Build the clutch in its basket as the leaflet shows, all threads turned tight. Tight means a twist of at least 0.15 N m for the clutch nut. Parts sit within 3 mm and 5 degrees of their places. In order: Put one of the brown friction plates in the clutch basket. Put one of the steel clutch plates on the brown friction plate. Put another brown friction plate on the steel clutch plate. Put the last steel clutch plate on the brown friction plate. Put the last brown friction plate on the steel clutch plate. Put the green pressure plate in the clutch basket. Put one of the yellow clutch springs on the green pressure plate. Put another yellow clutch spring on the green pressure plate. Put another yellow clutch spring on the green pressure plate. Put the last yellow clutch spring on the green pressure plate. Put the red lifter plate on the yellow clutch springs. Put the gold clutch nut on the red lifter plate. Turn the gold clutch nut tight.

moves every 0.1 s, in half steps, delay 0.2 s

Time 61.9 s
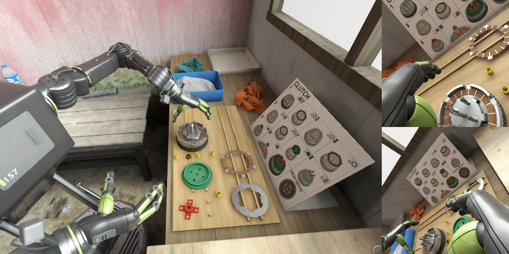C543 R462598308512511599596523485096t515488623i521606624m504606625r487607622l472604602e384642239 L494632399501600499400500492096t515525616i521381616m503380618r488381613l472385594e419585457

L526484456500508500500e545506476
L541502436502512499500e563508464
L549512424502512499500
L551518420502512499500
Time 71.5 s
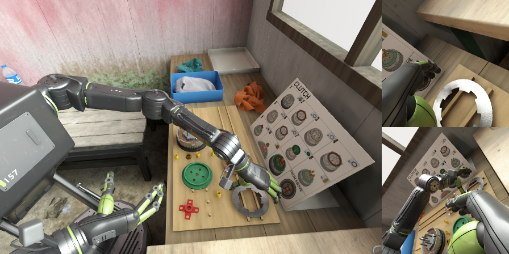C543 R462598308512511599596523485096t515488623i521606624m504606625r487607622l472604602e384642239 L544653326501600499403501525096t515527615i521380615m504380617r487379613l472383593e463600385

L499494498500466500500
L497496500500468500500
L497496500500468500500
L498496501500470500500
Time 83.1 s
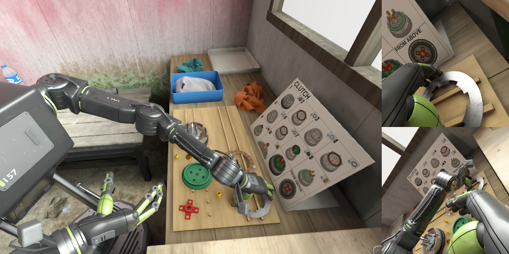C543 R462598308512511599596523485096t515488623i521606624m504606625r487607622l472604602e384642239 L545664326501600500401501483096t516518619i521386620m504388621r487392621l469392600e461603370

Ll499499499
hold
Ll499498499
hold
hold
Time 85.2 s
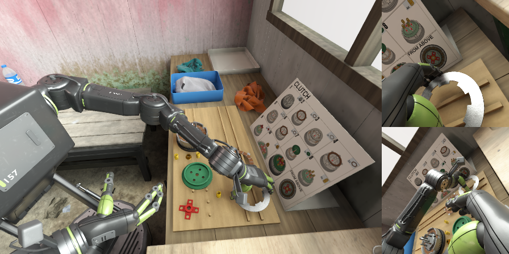C543 R462598308512511599596523485096t515488623i521606624m504606625r487607622l472604602e384642239 L542653330500600499401500486096t516518619i521387620m504387621r487392621l469391599e464598383

L445470578497512500500
L445470578498512501500e474484611
L444470577497512503500
L444470577497512503500
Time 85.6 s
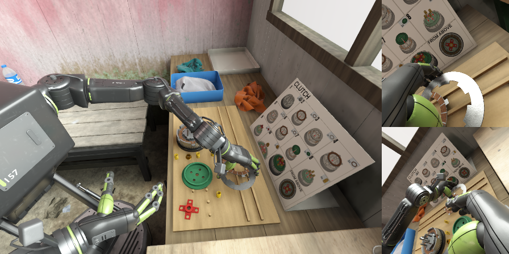C543 R462598308512511599596523485096t515488623i521606624m504606625r487607622l472604602e384642239 L531646347501600497400501494096t516518619i521387620m504387621r487392621l469391599e460596410

L443470579498510501500
L445468578498510501500
L444470577498512501500
L444470577498512501500
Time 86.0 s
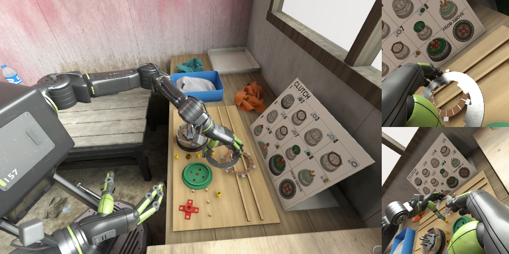C543 R462598308512511599596523485096t515488623i521606624m504606625r487607622l472604602e384642239 L519640364501600495400501502096t516518619i521387620m504387621r487392621l469391599e450593431

L445470578498512501500
L445472578498510501500
L444480577498510501500
L444488577497512500500
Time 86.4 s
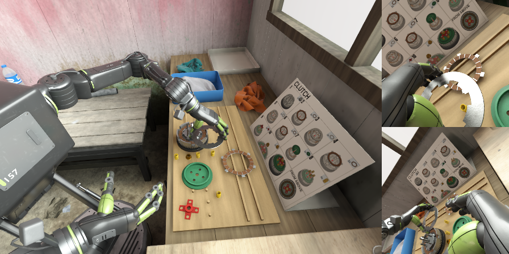C543 R462598309512511599596523485096t515488623i521606624m504606625r487607622l472604602e384642239 L507634382500600494401501511096t516518619i521387620m504387621r487392621l469391599e434589448

L449496570497510500500
L455502562498508501500
L467510542498506501500
L479514525500504500500
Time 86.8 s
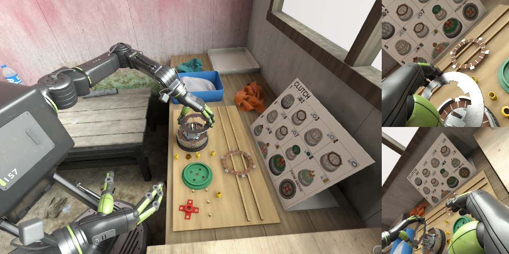C543 R462598309512511599596523485096t515488623i521606624m504606625r487607622l472604602e384642239 L496633397500600492402501519096t516518619i521387620m504387621r487392621l469391599e416584458

L489510512
hold
hold
hold
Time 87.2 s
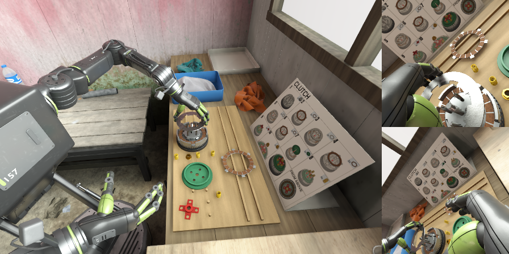C543 R462598308512511599596523485096t515488623i521606624m504606625r487607622l472604602e384642239 L493636401500600492402501520096t516518619i521387620m504387621r487392621l469391599e412582460

hold
hold
L499496496
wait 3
L498508501500502500500
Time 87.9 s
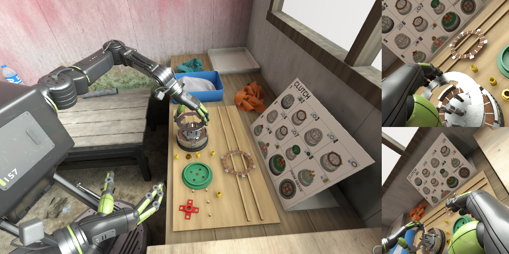C543 R462598308512511599596523485096t515488623i521606624m504606625r487607622l472604602e384642239 L493636400500600492402501520096t516518619i521387620m504387621r487392621l469391599e412583460

L498522501
L499532498
L499536498
L497534500
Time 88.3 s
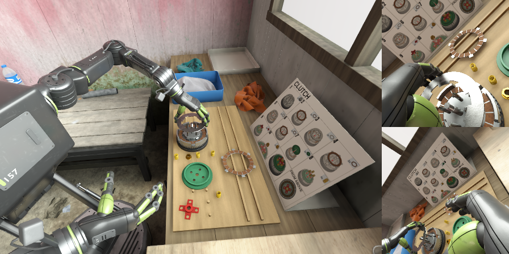C543 R462598308512511599596523485096t515488623i521606624m504606625r487607622l472604602e384642239 L493640401499600492402501521096t516518619i521387620m504387621r487392621l469391599e413583460

L497528500
L499520498
L497514497
hold
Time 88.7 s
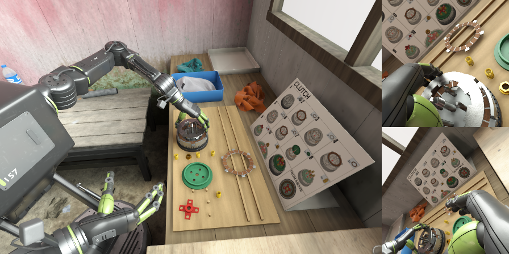C543 R462598308512511599596523485096t515488623i521606624m504606625r487607622l472604602e384642239 L494647401499600492402501521096t516518619i521387620m504387621r487392621l469391599e414584459

L497498500
hold
hold
Lt499497501i500504502
Lt500499500i500501500m500501500r500501500l500499500
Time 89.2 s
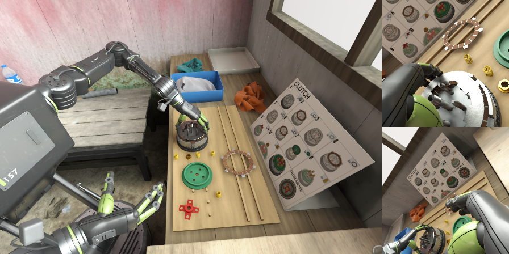C543 R462598308512511599596523485096t515488623i521606624m504606625r487607622l472604602e384642239 L494649401499600492402501521096t516518619i521387620m504387621r487392621l469391599e414584459

Lt500501499i500499499m500499499r500499499l500499499
Lt501503498i500497497m500496497r500496498l500497498
Lt502505497i500495496m500494496r500495497l500495496
Lt498506497i500495497r500490494l501492493
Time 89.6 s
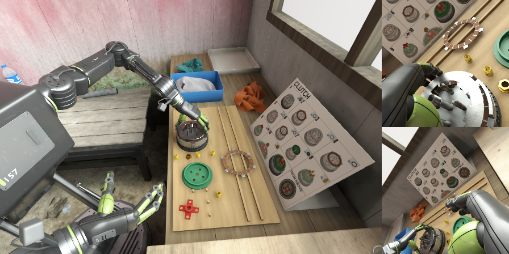C543 R462598308512511599596523485096t515488623i521606624m504606625r487607622l472604602e384642239 L494649401499600492402501521096t516520618i521386619m504386620r487390620l469390598e414584459

Lt496504498l502495495
Lt498502499l502496497
hold
L497482500i500501500l501499499
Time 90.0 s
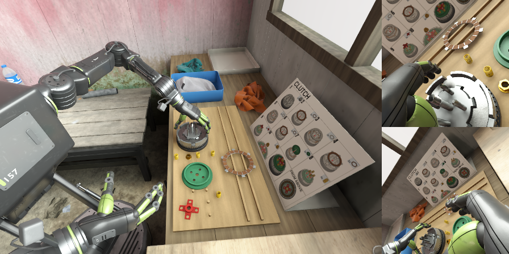C543 R462598308512511599596523485096t515488623i521606624m504606625r487607622l472604602e384642239 L494649401499600492402501521096t514525616i521381616m504381617r487381614l471385594e414584459

L497464500
L497448497
L497438497
L497438500
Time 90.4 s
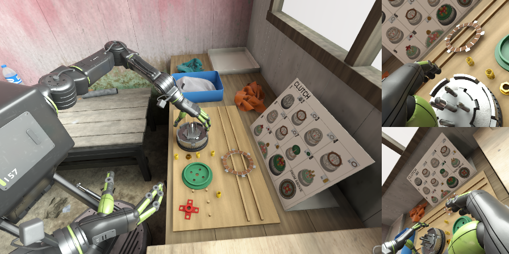C543 R462598309512511599596523485096t515488623i521606624m504606625r487607622l472604602e384642239 L493642401499600492402501521096t515525616i521382616m504381617r487380614l472384593e413583460

L497448500
L499470498
hold
hold
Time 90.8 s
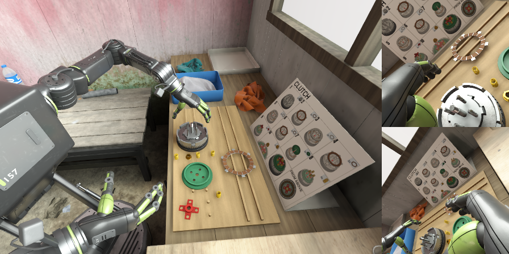C543 R462598308512511599596523485096t515488623i521606624m504606625r487607622l472604602e384642239 L493632401499600492402501521096t515525616i521382616m504381617r487380614l472384593e412582460

hold
hold
L507482492500498500500t500501499i500499499m500499499r500499499l500499499
L519470482500496500500
L542482463502492499500
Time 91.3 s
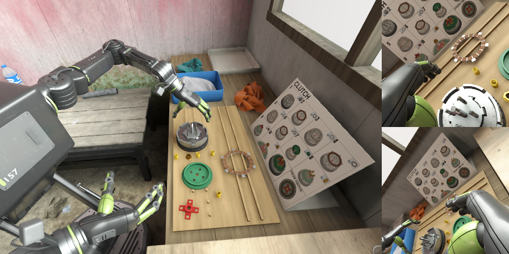C543 R462598309512511599596523485096t515488623i521606624m504606625r487607622l472604602e384642239 L494631400499600492402501521096t515525615i521381616m504381617r487380614l472384593e413582460

L564504446504488499500e587520458
L576518438504484499500e595518446
L579524436504482499500
L575534437504484499500
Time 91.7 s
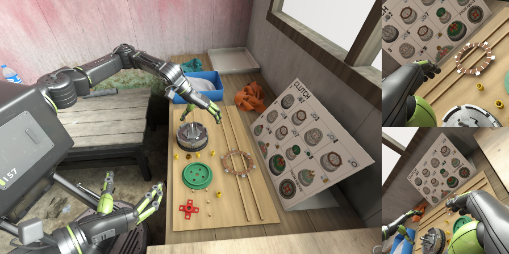C543 R462598308512511599596523485096t515488623i521606624m504606625r487607622l472604602e384642239 L507631390500600494401501512096t515526615i522381615m504380616r487379613l472383592e429586451

L572540439503484497500
L570546443503484497500
L570548443504484499500
L566546444504484499500
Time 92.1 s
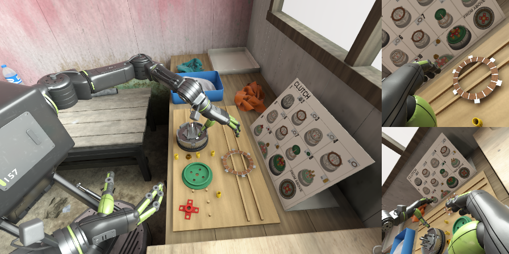C543 R462598308512512599596523485096t515488623i521606624m504606625r487607622l472604602e384642239 L524640377500600497400500500096t515526615i522381615m504380616r487379613l472383592e447592435

L559542449504484499500
L545532461503488497500
L531522472503492497500
L516512487
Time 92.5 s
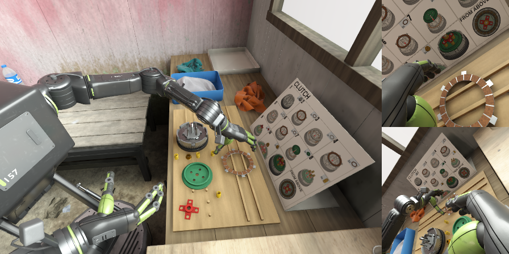C543 R462598308512511599596523485096t515488623i521606624m504606625r487607622l472604602e384642239 L538649366500600499401500489096t515526615i522381615m504380616r487379613l472383592e457597417

hold
hold
hold
L500518500e499500498
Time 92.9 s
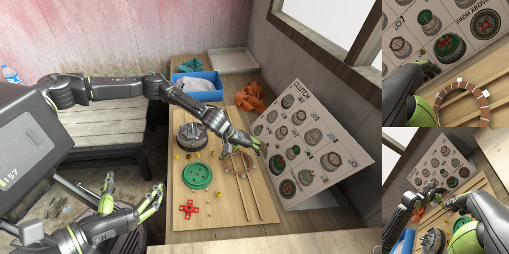C543 R462598308512511599596523485096t515488623i521606624m504606625r487607622l472604602e384642239 L540651365501600500401501487096t515526615i522381615m504380616r487379613l472383592e458598414

L501538502499500498500
L500542503
L498538504498500501500
L498530501
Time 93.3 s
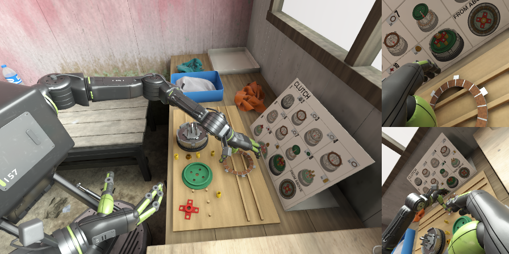C543 R462598308512511599596523485096t515488623i521606624m504606625r487607622l472604602e384642239 L541659365501600500401501487096t515526615i522381615m504380616r487379613l472383592e458600413

L497520500
L496510498
hold
L499496498
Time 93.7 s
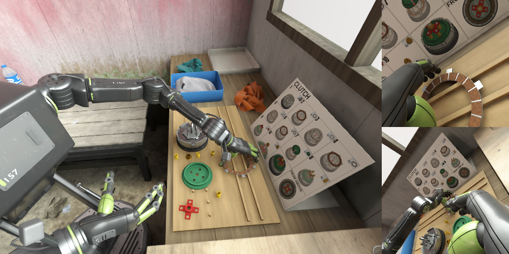C543 R462598308512511599596523485096t515488623i521606624m504606625r487607622l472604602e384642239 L541663365501600499401500487096t515526615i522381615m504380616r487379613l472383592e458602412

hold
Lt500498502i500504503m500505504r500505503l500504504
Lt500495503i500509507m500509507
Lm500504503r500504503l500505504
Li500505503m500505503r500503503l500505504
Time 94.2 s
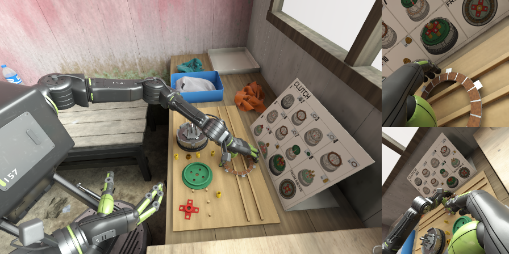C543 R462598308512511599596523485096t515488623i521606624m504606625r487607622l472604602e384642239 L541663365501600499401500487096t515524617i522385619m504385621r487384615l472386595e458602412

Li500503501m500501500r500505503l500506504
Lt500499500i499504501m500503501r500510505l500508505
Lt500495501i499506502r500508504
Lt500495502m500503501
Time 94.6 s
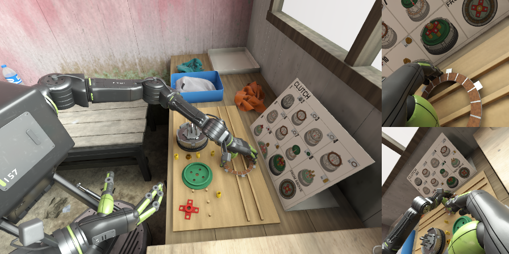C543 R462598308512511599596523485096t515488623i521606624m504606625r487607622l472604602e384642239 L541663365501600499401500487096t515522617i522388621m504387622r487389619l472393600e458602412

Lt500494502i500506502m500504501l500501502
Lt499495502i500506503r500501500
L497498500
L497502500t498496501m501503501
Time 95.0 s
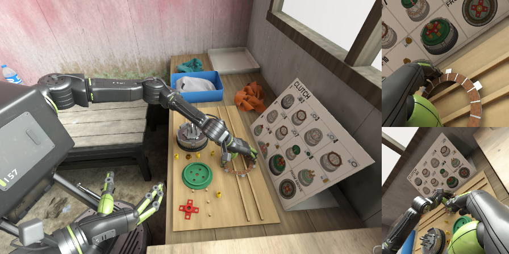C543 R462598308512511599596523485096t515488623i521606624m504606625r487607622l472604602e384642239 L541663365501600499401501487096t516520618i521389621m503388622r487392621l472396602e458602412

L497508500
Lr500499500
hold
hold
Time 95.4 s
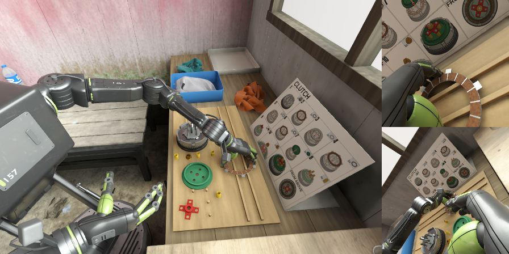C543 R462598308512511599596523485096t515488623i521606624m504606625r487607622l472604602e384642239 L541663365501600499401501487096t515520618i521388622m503388622r487391620l472397603e458603412

Li500504502r500501500l498497498
hold
Li500505502l498497498
Ll498497498
Lm501502501l498497498
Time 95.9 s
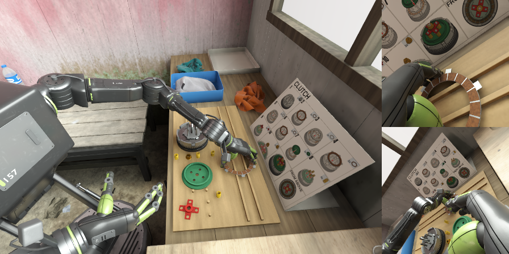C543 R462598308512511599596523485096t515488623i521606624m504606625r487607622l472604602e384642239 L541663365502600499401501487096t515520618i522388622m503388622r487391620l469393600e458603412

Li500503501l499497498
Ll499497498
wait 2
L497500500
L497492500
L498484501
L498476501l499497498
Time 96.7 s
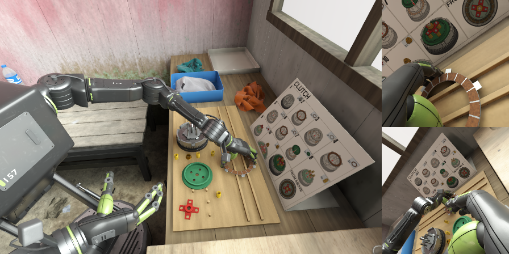C543 R462598308512511599596523485096t515488623i521606624m504606625r487607622l472604602e384642239 L541663365501600499401501487096t515520618i522388621m504387622r487391620l468389598e458603412

L497480500
L496490498
Ll500499499
Ll500499499
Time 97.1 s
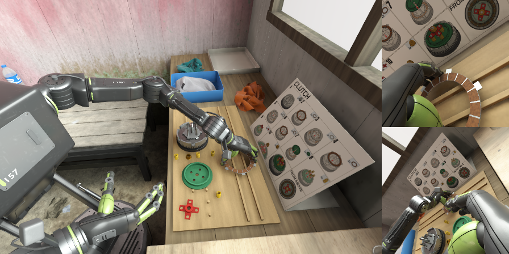C543 R462598308512511599596523485096t515488623i521606624m504606625r487607622l472604602e384642239 L541660365501600499401500487096t515520618i522388621m504387622r487391620l467386596e458601413

Lm500502501
hold
L497490500
L497476500
L491464505
